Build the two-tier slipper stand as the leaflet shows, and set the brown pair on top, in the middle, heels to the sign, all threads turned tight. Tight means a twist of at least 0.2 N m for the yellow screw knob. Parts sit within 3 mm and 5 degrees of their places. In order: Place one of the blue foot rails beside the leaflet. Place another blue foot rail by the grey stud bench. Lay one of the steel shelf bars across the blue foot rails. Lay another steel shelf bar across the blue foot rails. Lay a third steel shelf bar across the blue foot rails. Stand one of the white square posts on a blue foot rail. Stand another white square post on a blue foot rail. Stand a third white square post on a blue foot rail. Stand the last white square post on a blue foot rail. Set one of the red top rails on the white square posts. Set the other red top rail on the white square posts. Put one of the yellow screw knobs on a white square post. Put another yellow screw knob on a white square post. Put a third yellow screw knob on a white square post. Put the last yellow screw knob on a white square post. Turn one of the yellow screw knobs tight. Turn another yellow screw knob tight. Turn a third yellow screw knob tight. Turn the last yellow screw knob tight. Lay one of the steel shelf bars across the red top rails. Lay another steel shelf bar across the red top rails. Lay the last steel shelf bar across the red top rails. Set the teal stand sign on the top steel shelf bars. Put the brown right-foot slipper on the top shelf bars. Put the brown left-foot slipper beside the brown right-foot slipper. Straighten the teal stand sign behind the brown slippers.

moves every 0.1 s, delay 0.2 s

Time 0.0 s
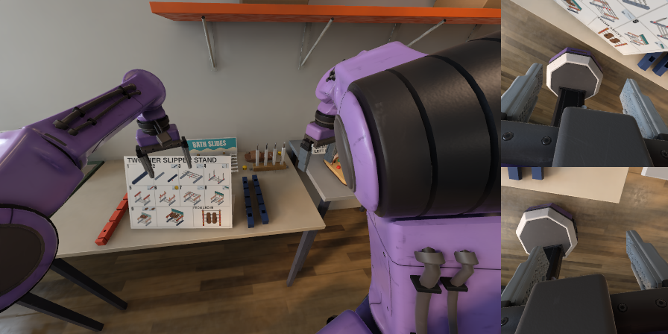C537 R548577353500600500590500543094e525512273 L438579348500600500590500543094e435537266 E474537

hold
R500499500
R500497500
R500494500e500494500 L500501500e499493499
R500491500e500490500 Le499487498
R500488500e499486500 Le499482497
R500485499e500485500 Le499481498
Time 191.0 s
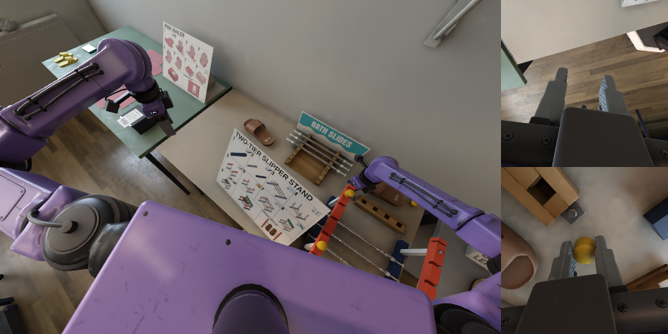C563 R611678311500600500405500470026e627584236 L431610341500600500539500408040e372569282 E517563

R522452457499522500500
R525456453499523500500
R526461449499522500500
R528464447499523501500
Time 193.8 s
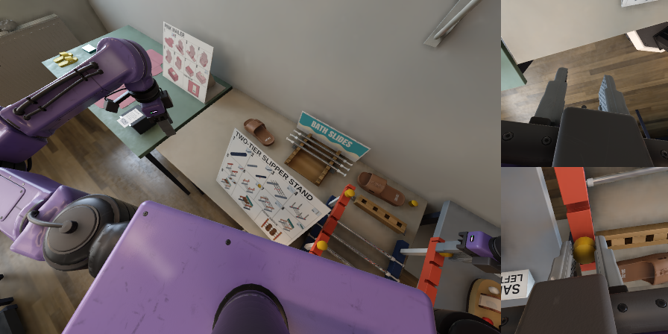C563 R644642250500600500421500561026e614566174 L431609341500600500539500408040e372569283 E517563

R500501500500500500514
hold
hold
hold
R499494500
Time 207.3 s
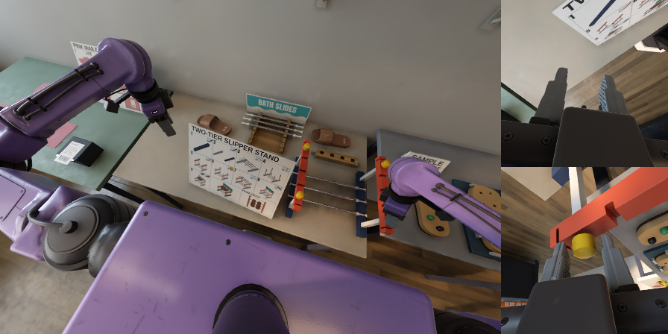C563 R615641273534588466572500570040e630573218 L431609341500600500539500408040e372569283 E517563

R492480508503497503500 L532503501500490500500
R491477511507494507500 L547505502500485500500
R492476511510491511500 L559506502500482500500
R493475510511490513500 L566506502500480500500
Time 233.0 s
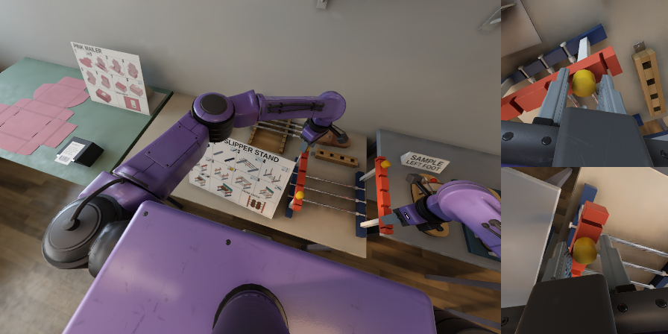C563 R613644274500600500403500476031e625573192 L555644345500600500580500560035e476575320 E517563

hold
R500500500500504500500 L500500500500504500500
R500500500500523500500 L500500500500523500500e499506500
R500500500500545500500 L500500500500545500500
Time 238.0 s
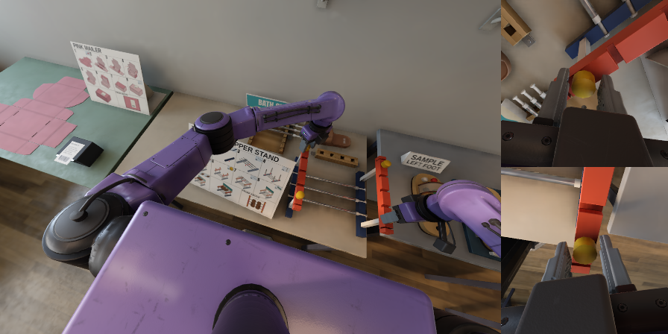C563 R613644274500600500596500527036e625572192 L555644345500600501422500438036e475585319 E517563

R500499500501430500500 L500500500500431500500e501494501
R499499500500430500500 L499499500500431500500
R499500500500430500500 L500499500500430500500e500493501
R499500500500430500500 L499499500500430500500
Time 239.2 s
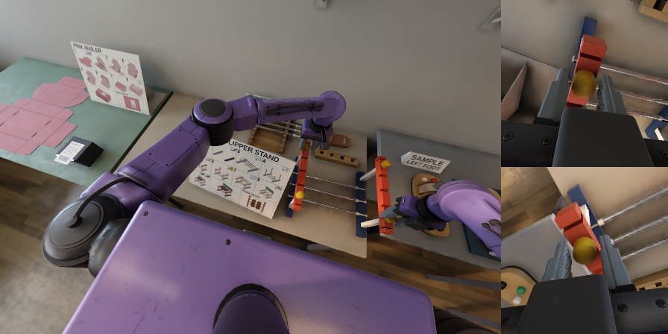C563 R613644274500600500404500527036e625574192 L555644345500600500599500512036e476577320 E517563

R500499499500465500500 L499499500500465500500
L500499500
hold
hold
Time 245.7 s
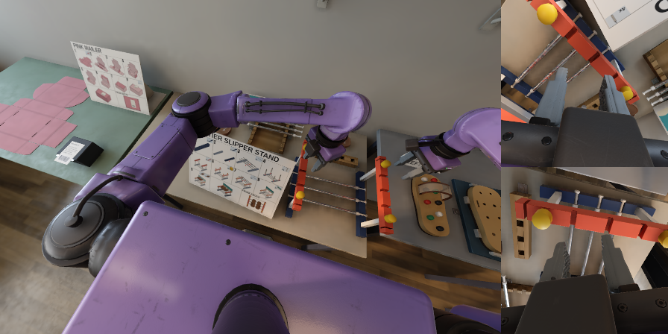C563 R625626315500600500517500401040e629570233 L545618308500600501459499591040e464576326 E517563

R505523514501470499500 L492542472499486500500e499520498
R503513505501452499500 L496540484499486500500e500521497
R501505501501439499500 L498527494499472500500e499508499
R500502499500433499500 L499513498499454500500e500493501
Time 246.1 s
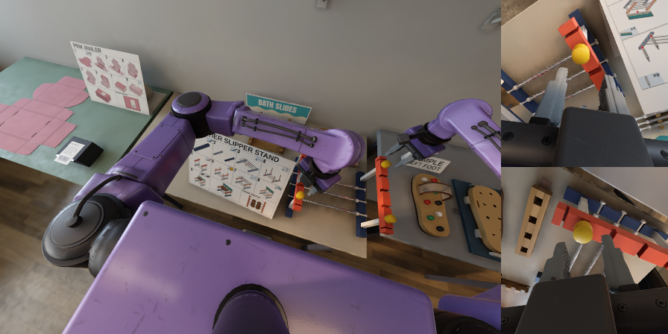C563 R627634324499600500545500410040e627574241 L541629294500600501442500581040e463581325 E517563

R500500500500432500500 L500504500500440500500e501483502
R500500499500432500500 L500501500500435500500e502477502
R500500500500432500500 L500500500500433500500e503475501
R500500499500432500500 L500499500500433500500e502475501
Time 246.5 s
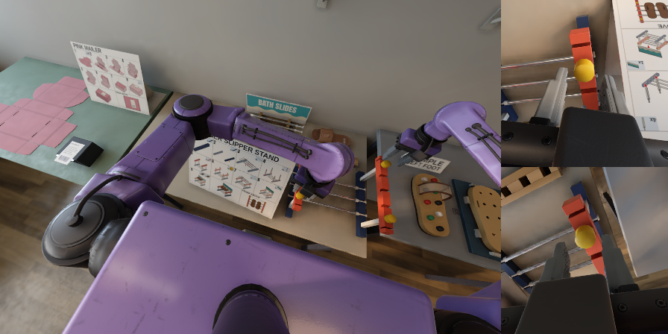C563 R627634325500600500595500468040e627576241 L541635294500600500408500540040e463577325 E517563

R500500500500431499500 L500499500500433500500
R500500500500431500500 L500499500500433500500e502475499
R500500500500431500500 L500500500500433500500e503476498
R500500500500432500500 L499500499500433500500
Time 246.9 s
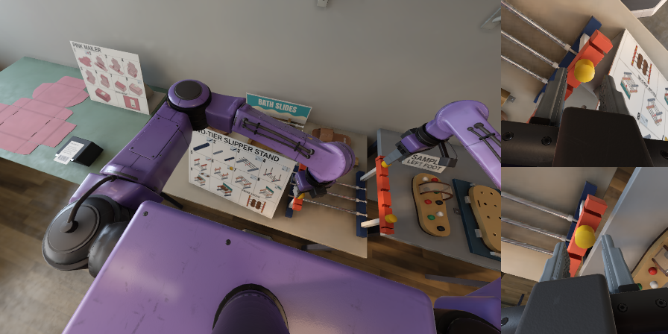C563 R627634324500600500588500547040e627577241 L541634294500600500407500463040e464567325 E517563

R500500500500432500500e499506499 L500500500500433500500e504476496
R500500500501432500500 L500499500500433500500
R500500500500432500500 L500500500499432500500e505477494
R499500500500432500500 L500500500499432500500
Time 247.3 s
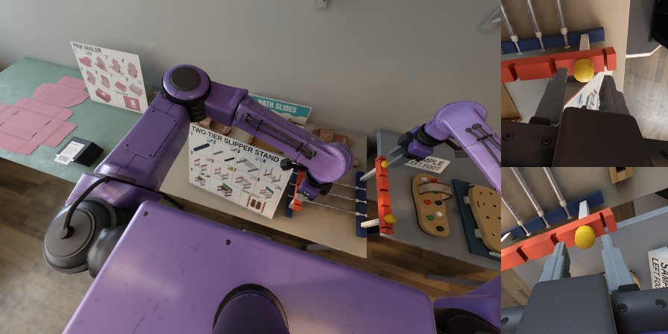C563 R628635325500600500527500596040e627579241 L541635294500600501462501407040e466559324 E517563

R499500500500431500500e499507500 L500500500500433500500e505476492
R500500500501431500500 L499499500500433500500
R500500500501431500500 L499499500500433500500e506475489
R500500500501432499500 L500500500500433500500
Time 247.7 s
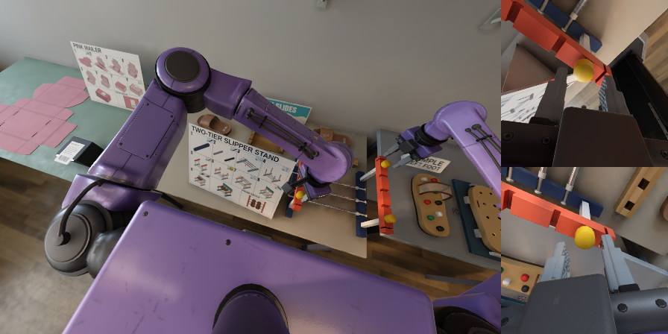C563 R627634324500600500449500586040e627581241 L541635294500600500540500408040e468550321 E517563

R500500500500432499500e499507500 L500500500500433500500e507475487
R500500500500435500500 L500500500500437500500
R499500500500454500500 L500499500500455500500
R500500500500476500500 L500500500500476500500
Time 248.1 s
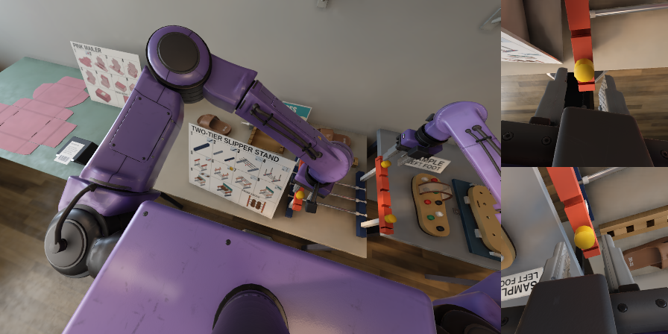C563 R628635325500600500402500522040e626583241 L541635294500600500594500465040e470541317 E517563

hold
hold
hold
hold
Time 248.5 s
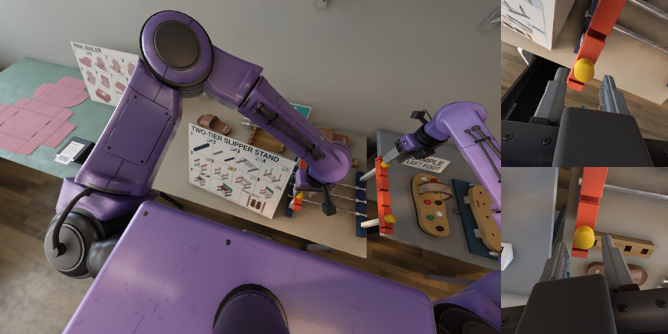C563 R628635325500600500400500491040e626583241 L541635294500600500600500495040e471538315 E517563

R499508500 L499508500
R500517500 L499517500e503511504
R500522500 L499522500
R500521500 L500521501
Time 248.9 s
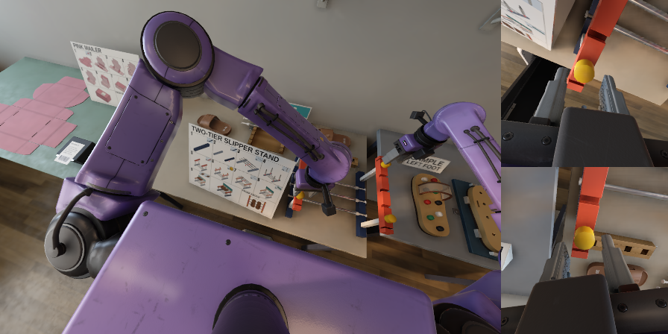C563 R628637325500600500400500492040e626584241 L541637294500600500600500494040e472540315 E517563

R500514500 L500514500
hold
hold
L499500500
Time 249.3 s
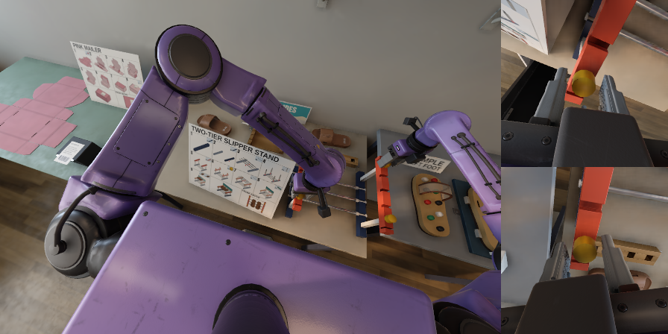C563 R627643324500600500400500492040e626585240 L541642294500600500600500494040e473543315 E517563

hold
hold
hold
R500499500500500500477 L500500500500500500477
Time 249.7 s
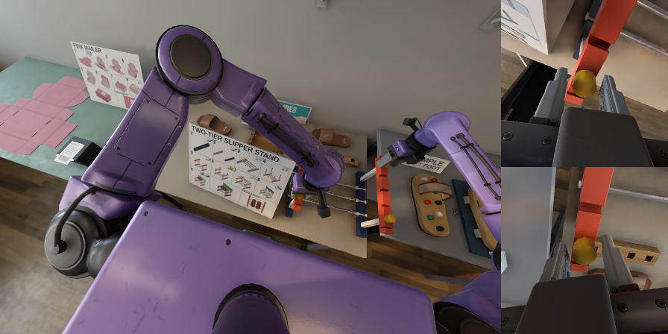C563 R628643324500600500400500492040e626585240 L541643294500600500600500494040e473543315 E517563

hold
hold
hold
R499499500500504500500 L500500500500504500500
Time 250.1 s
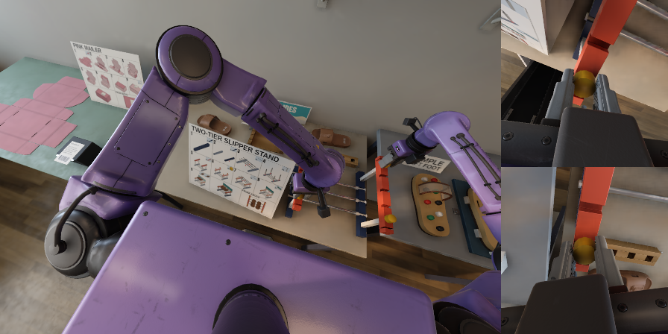C563 R628643324500600500400500492026e626585241 L541643294500600500600500494026e473543315 E517563

R499499500500523500500e499502500 L500500500500523500500e495510507
R499500500500545500500 L500500500500545499500
R500500500500561500500 L499500500499561499500e489525515
R500500501500567500500 L499500500499568500500e489527515
R500499500500569500500 L500500499500569500500
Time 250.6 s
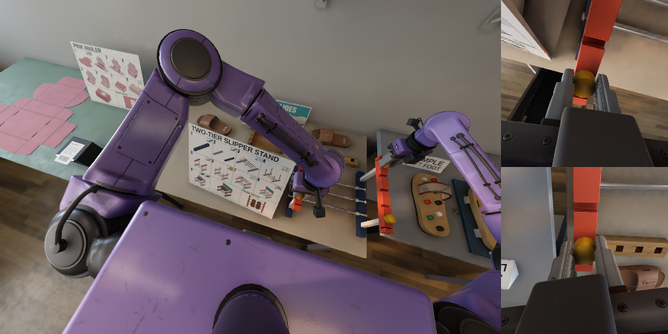C563 R627643325500600500403500523026e626585241 L541643294500600500593500463026e471547318 E517563

R500499500500570500500e501496500 L500500499500570500500e492527511
R500499500500570500500 L500500499500570500500
R499499500500570500500 L500500500500570500500e491528509
R499499500500570500500 L500500500499569500500
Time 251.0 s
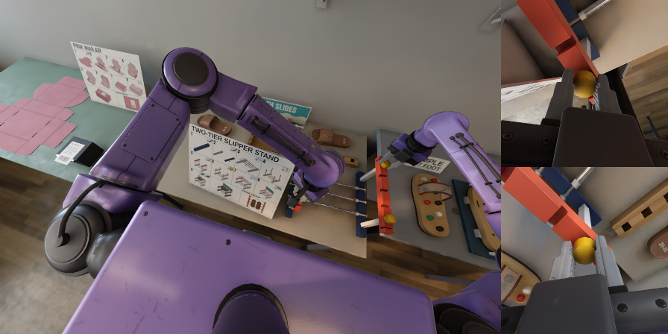C563 R628643325500600500451500587026e626584241 L541643294500600500536500407026e469556322 E517563

R499500500500570500500e501496499 L499500500499569500500e494527507
R499500500500570500500 L499500500500570500500
R500500500500570500500 L499500500500570500500e493526504
R500499500500570500500 L500500500500570500500
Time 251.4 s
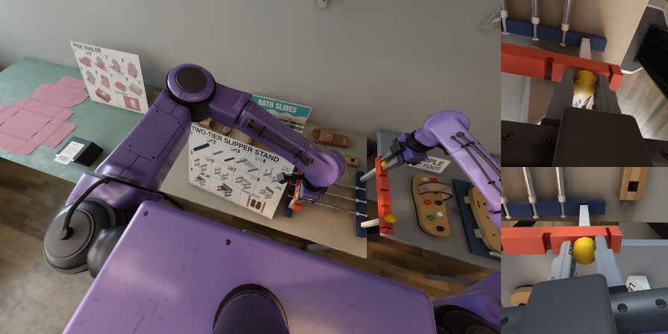C563 R627643325500600500531500595026e626582241 L541643294500600500456500410026e466565325 E517563

R500499500501570500500e501497499 L500500500500570500500e496525501
R500499500501570500500 L500500500500570500500
R499500500501570500500 L500500500500570500500e496525500
R499500500500570500500 L500500500500570500500
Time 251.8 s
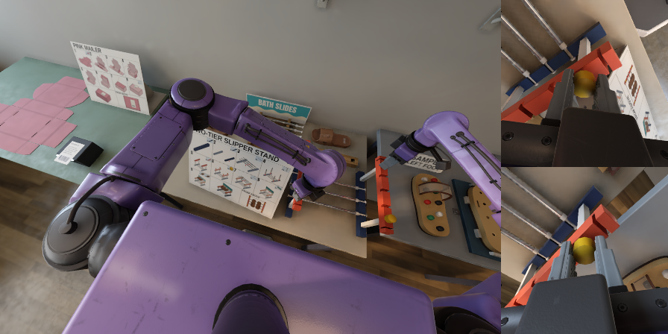C563 R628643325500600500591500542026e627580241 L541643294500600500404500472026e465573325 E517563

R499500500500570500500e500496500 L499500500500570500500e496523499
R500500500500570501500 L499500500500570500500
R500499500501570501500 L500500500500570499500e496521498
R500499500501570500500 L500500500500570500500e497522497
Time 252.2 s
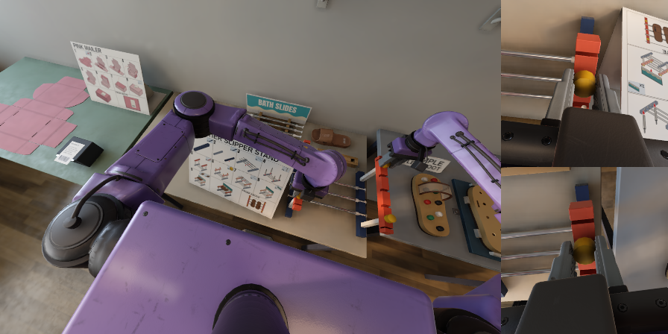C563 R627643325500600500592499461026e627578241 L541643294500600500415500552026e463580325 E517563

R499499500500570500500 L500500500500570500500
R499499500500570500500e500497500 L500500500500570499500e497521496
R500500500500566500500 L500500500500566499500
R500500500501547500500 L500500500500546499500e498515496
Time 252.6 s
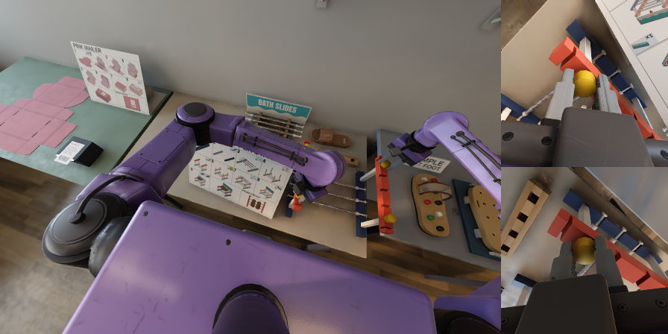C563 R627643324500600500533500406026e627576241 L541643294500600500481500598026e463587324 E517563

R500499500501525500500 L500500500500524500500
hold
hold
hold
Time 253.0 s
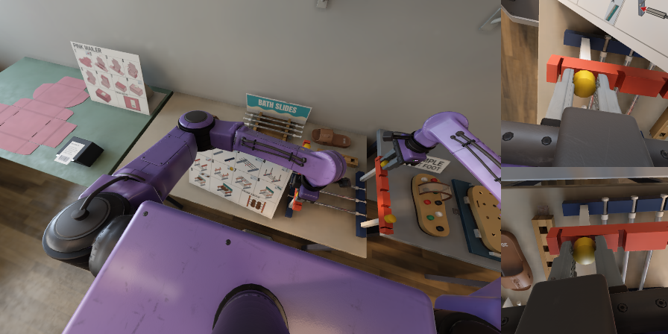C563 R628643324500600500483500402026e627576241 L541643294500600500531500595026e462591323 E517563

hold
R499499500500500500500
R499499500500500500510 L499500500500500499510
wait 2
R500500500
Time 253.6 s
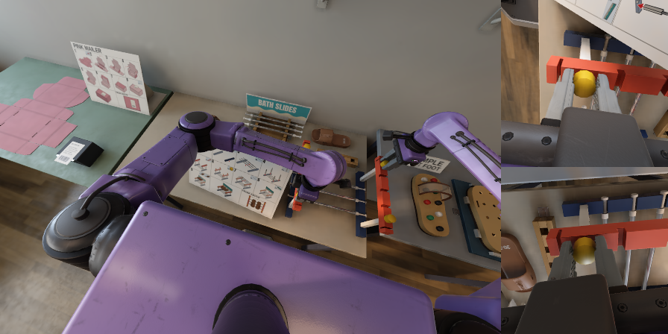C563 R627643324500600500482500402036e627576241 L541643294500600500532500595036e462591323 E517563

R500500500500496500500 L500500500500497500500
R501501500500477500500 L500500500500477501500
R500500500500455500500e500505499 L500500500500455501500e502487503
R500500500500439500500 L500499500500439500500
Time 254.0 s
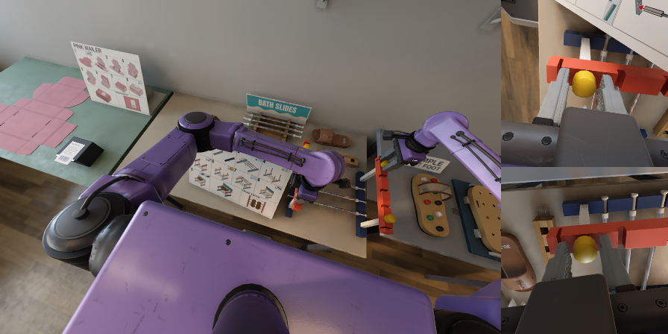C563 R627643325500600500485500401036e627576242 L541643294500600500529500596036e462590323 E517563

R500500500500432500500 L500500499500433500500e501483504
R500500500500431500500 L500499500500431500500
R500500500500430500500e500507499 L500500500500430500500e503483502
R500500500500430500500 L500499500500430500500
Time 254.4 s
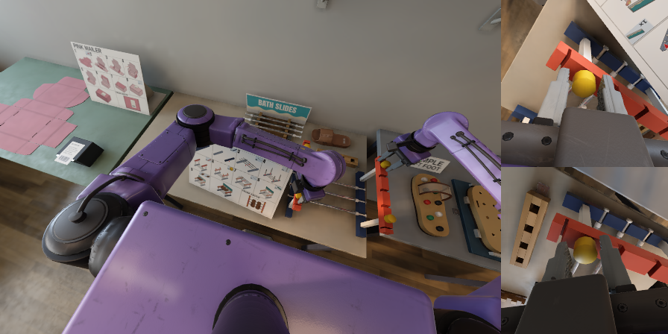C563 R628643325500600500560500420036e627578241 L541643294500600500452500588036e463584325 E517563

R500500500500430500500 L500500500500430500500e502481502
R499499500500430500500 L500500500500430500500
R499499500500430499500e499506499 L500500500500430500500e505480501
R499500500500430499500 L500500500500430500500
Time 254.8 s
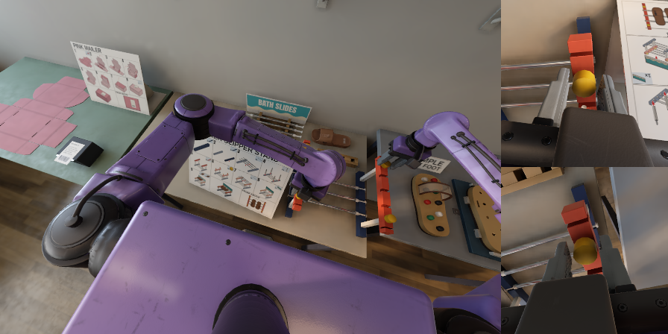C563 R628643325500600500598500480036e627579241 L541643294500600500406500534036e464577325 E517563

R500500500500430500500 L499500499499430500500e505480499
R500500500500430500500 L500499500499430500500e503478499
R500500500500430500500 L500499500499430500500e504480498
R500500500500430500500 L500499500500430501500
